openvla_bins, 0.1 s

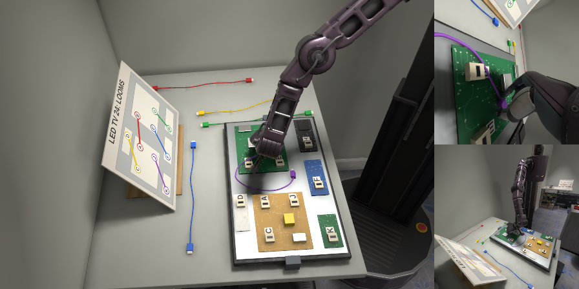R 158 15 1229, 46 35 82, -57 -59 57, 16, tips 12 19 104, 13 59 105, 6 36 62, -8 34 55, -18 33 50. Base. Camera 1040, -6 -62 -78

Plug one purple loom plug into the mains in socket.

128 128 128 131 129 129 53 128 128 128 128 128 128 128 128 128 128 128 128 128 128 128 128 128 128
